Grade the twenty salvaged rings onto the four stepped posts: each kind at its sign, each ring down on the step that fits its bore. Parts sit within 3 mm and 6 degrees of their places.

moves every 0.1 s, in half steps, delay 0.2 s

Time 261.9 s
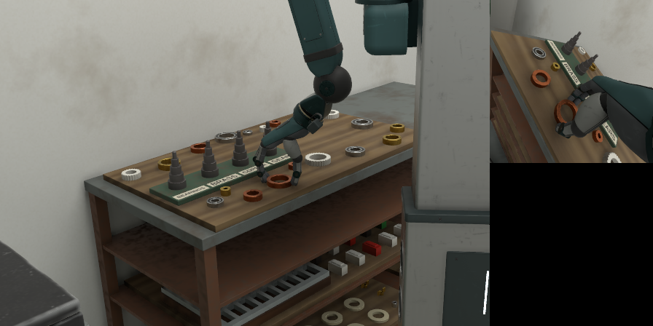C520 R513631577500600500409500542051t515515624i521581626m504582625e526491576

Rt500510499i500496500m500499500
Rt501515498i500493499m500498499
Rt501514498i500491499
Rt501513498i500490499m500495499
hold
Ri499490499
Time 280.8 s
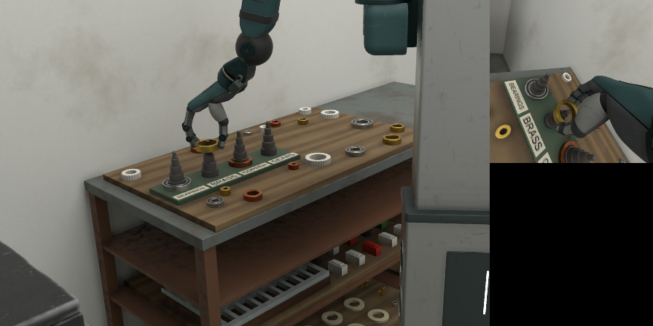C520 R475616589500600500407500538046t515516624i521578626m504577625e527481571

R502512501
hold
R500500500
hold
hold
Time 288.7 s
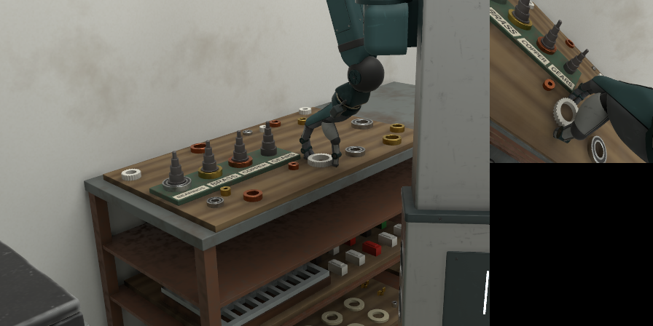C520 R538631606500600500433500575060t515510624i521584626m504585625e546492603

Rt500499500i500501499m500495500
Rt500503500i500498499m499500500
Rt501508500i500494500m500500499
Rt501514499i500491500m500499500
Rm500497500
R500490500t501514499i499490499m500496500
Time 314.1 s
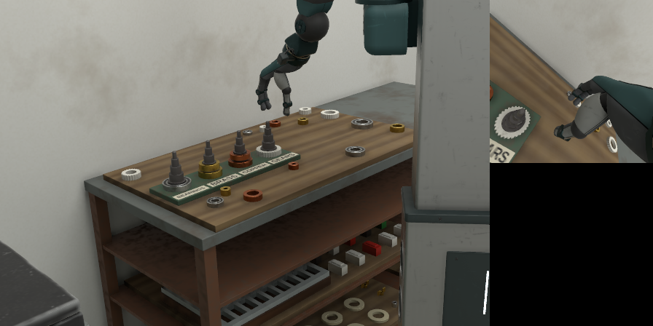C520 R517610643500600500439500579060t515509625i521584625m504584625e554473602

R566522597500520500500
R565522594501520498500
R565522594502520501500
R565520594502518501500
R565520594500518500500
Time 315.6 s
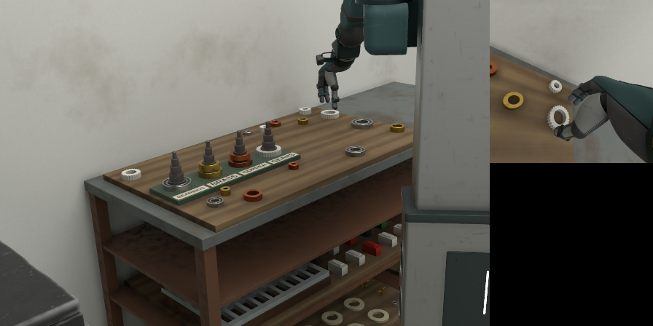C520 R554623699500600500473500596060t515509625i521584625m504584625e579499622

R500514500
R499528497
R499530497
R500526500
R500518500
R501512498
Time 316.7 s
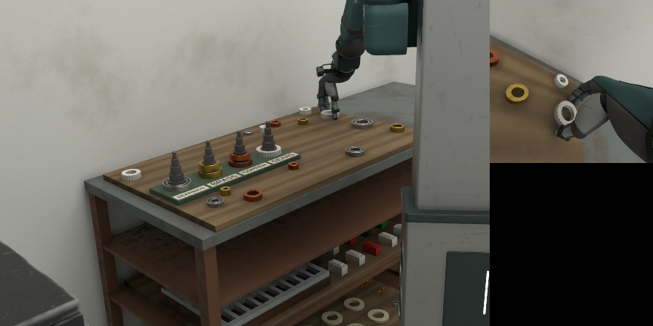C520 R554631699500600500473500596058t515510625i521584625m504584625e579506622

Rt500504500i500495500m500495500
Rt500498500i500495500m500500499
Rt500500499i499500500
Rt500506499i500499500m500499500
Rt501512499i500496500m500497500
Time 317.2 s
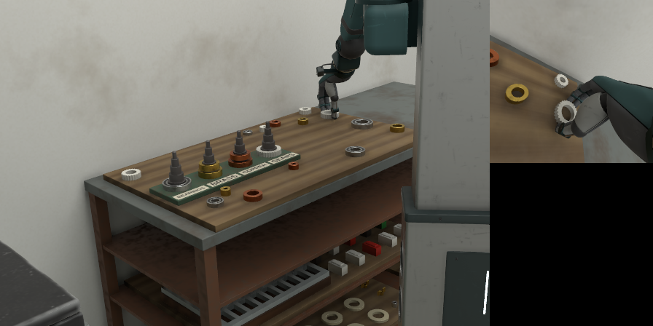C520 R554631699500600500473500596049t515514625i521577625m504577625e579506622

R500498500t501514498i500493499m500496499
R500490500i500492499m500495499
R499476497t501513498i499490499m500493499
R489460482500498500500
R479452463500496500500
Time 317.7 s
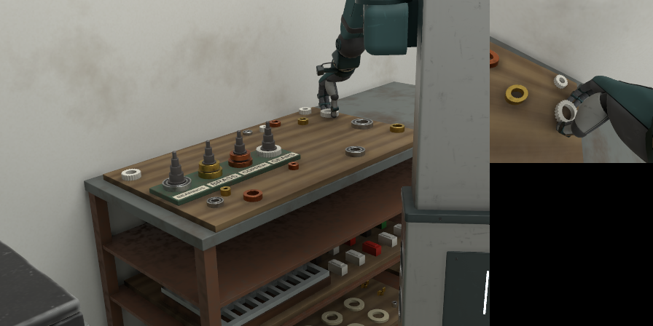C520 R554628699500600500473500596045t515517624i521577625m504577625e579504622

R465452441500492500500t500513498i500491499
R455460421498488499500
R448470412498486499500
R447474410498484499500
R447476410498484499500
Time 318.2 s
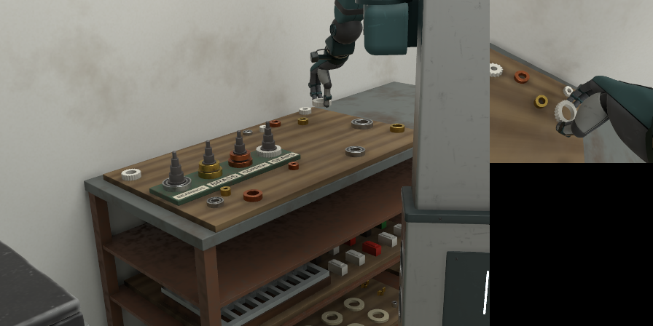C520 R544617682500600501464499593045t515517624i521577626m504576625e573486618

R445476409500484500500
R443476408500482500500
R445476409498482499500
R445478409498482499500
R443478406498480499500
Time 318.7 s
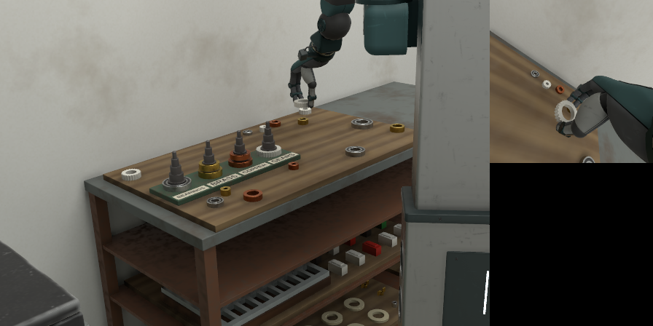C520 R530610657500600501450499586045t515517624i521577626m504576625e563474609

R443476406498480499500
R445476409500480500500
R445476409500478500500
R447478410498478499500
R452484420497482501500
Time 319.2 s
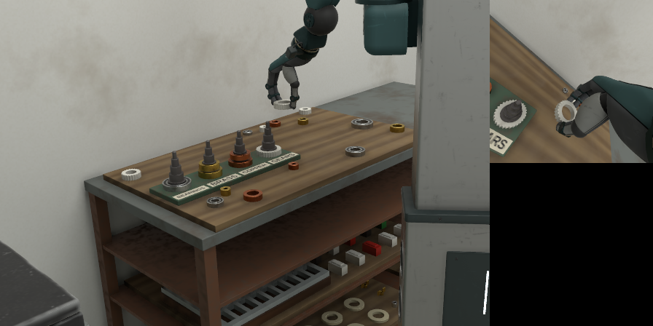C520 R517604633500600501434500575045t515517624i521577626m504576625e553466597

R461496436499484502500
R476520460500490500500
R488542479
R493560491
R497568497500500500500
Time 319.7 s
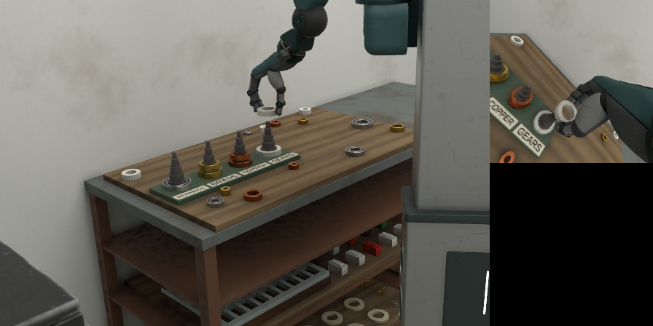C520 R509606619500600500426500567045t515517624i521577626m504576625e546467591

R499556497
R501534498
R500514500
hold
hold
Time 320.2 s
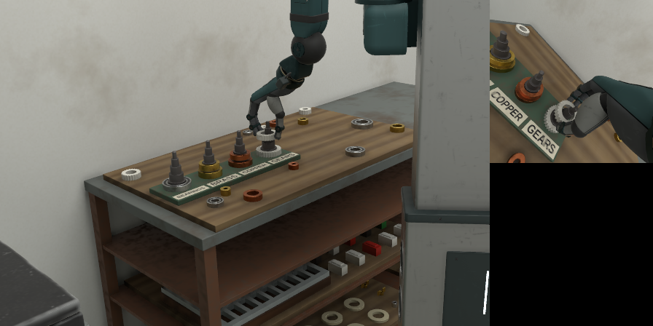C520 R508618619500600500425500567045t515517624i521577626m504576625e542478594

hold
R503502499
R503504497
R503506499500500500500
R503508499
R500510500
R500510500
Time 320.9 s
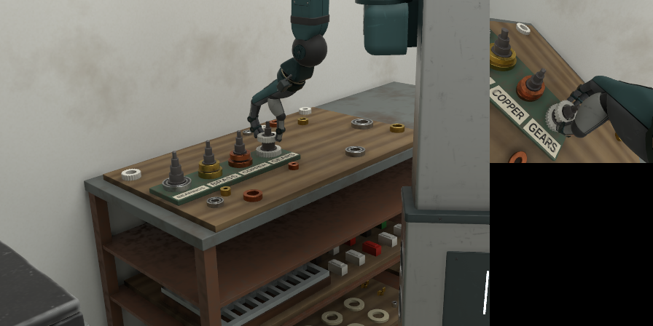C520 R508620618500600500425500567045t515517624i521577626m504576625e542480594

R500512500
R500512500
R500510500t499513498m501494498
R500510500
R502508501
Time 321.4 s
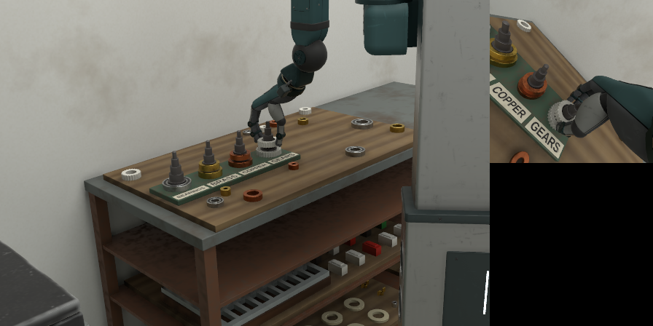C520 R508623618500600500425500567045t515517624i521577626m504576625e541483595

hold
hold
Rt500510499i499494499m500495499
Rt500503500i500498500m500498500
Rt500499500i500501500m500501500
Rt500497500i500503500m500503500
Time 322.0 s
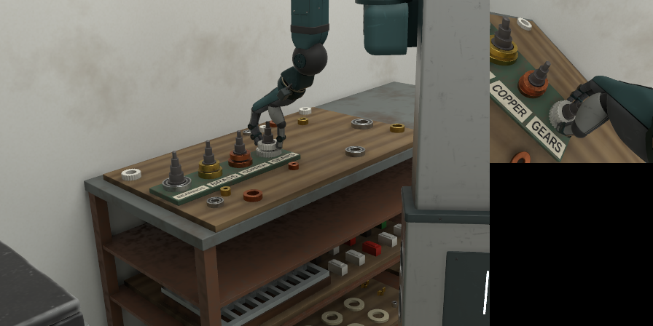C520 R508624618500600500425500567046t514516624i521577626m504576625e541484595

Rt500497500i500504500m500504500
hold
Rm500501500
hold
R500498500t501496500i500504500m500504500
R500488500
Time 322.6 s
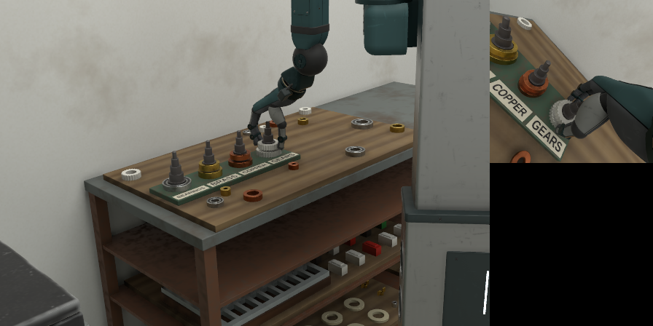C520 R509624618500600500425500567053t514513624i522581626m504580625e541484595

R502478501t501495500i499505500m500506500
R509470505500502500500t500496500m500504500
R520468515500506500500
R541482535500512500500
R560498553500518500500
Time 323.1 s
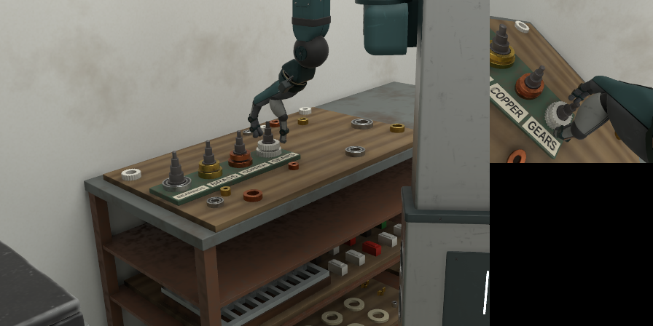C520 R510618620500600500427500568065t515507624i521587626m504587625e543478595

R573506563500522500500
R582508569500526500500
R587508572500526500500
R587508572500526500500
R587508572500526500500
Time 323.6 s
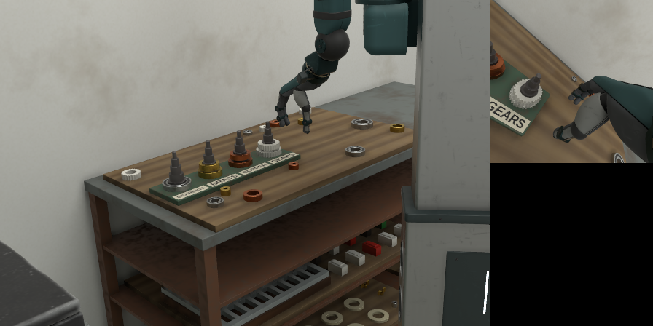C520 R529619636500600500443500582065t515507624i521587626m504587625e555479606

R589508573501524498500
R589508573501524498500
R587508572500524500500
R587508572502524501500
R588508571501522498500
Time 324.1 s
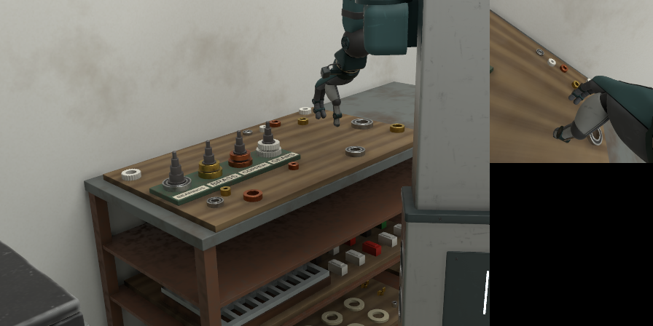C520 R552621656500600500463500593065t515507624i521587626m504587625e572482616

R582508564501520498500
R570506556500516500500
R550504538500512500500
R532502524
R518500510503502499500
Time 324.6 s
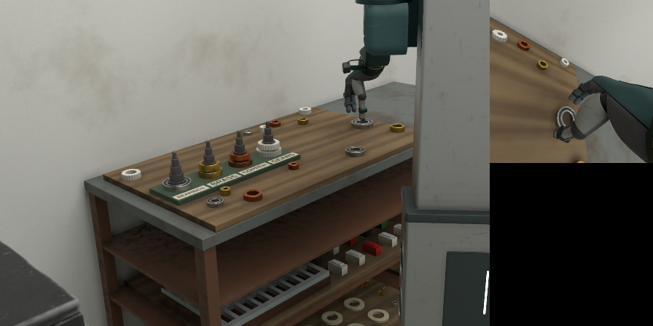C520 R570623671500600499480501598065t515506624i521587626m504587625e585485621

hold
R502500501
hold
R500502500
R500514500
R500526500
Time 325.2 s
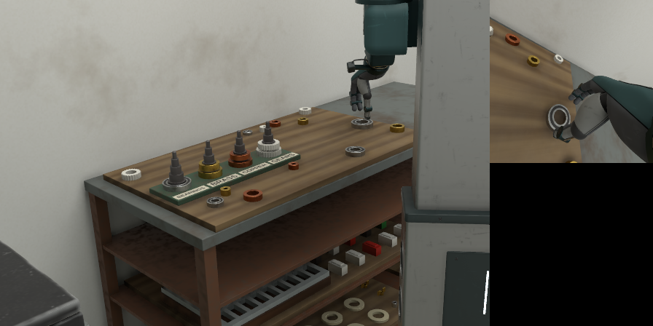C520 R572623673500600500481500598065t515506624i521587626m504587625e586486621

R500530500
R501528498
R500518500
R500510500
hold
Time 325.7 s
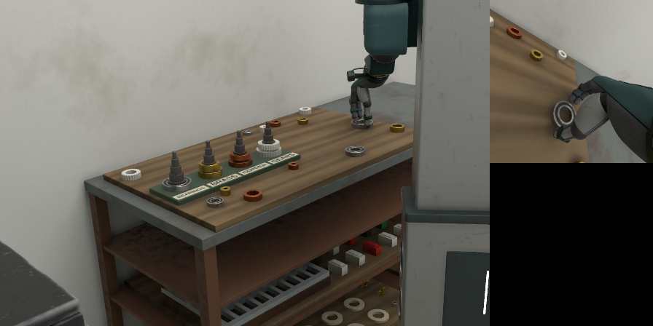C520 R572630673500600500481500598065t515506624i521587626m504587625e586492623

hold
Rt500505500i500495500m500495500
Ri500491500
Rt500505500i500495500m500495500
Rt500504500i500496500m500495500
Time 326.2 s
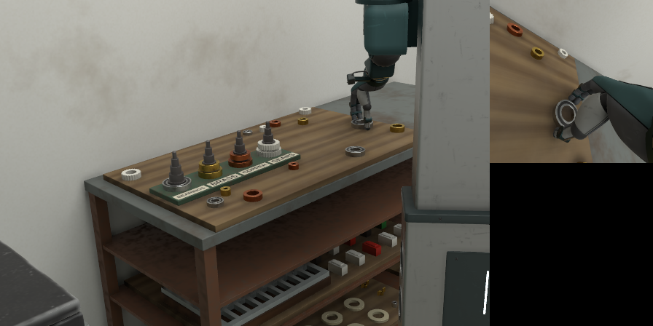C520 R572631673500600500481500598058t515509624i521582626m504583625e586493623

Rt500499500i500497500m500495500
Rt500503500m499500500
Rt500508499i500494499m500500499
Rt501514499i500492499m500499500
hold
R500488500t501514499i500490499m500496500
R497474497i500489498m500495499
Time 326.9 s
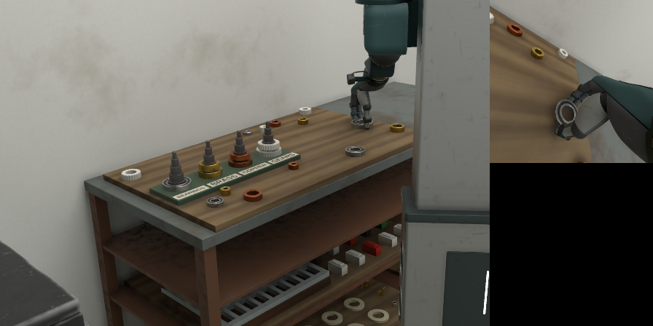C520 R572631673500600500481500598052t515512624i521579626m504580625e586493623

R487456487500498500500
R476444477500494500500
R455440463500490500500
R439446449498484499500
R429458437498480499500
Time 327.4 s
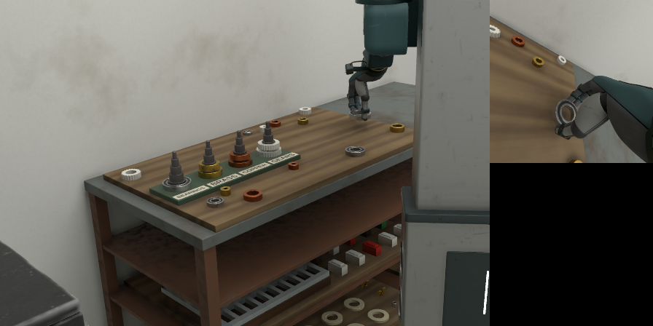C520 R568621669500600501477499597051t515512625i521578625m504578625e583481619

R422466433500480500500
R416474431500478500500
R415480428498476499500
R415484428498476499500
R413484428499476502500
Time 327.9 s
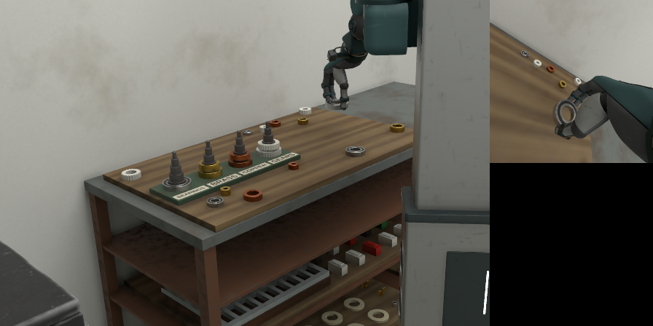C520 R549611652500600501459500591051t515512625i521578625m504578625e569471611

R414486426499476502500
R414484426500474500500
R414484426500474500500t502515498i499490499
R414484426500474500500
R414484426498474499500
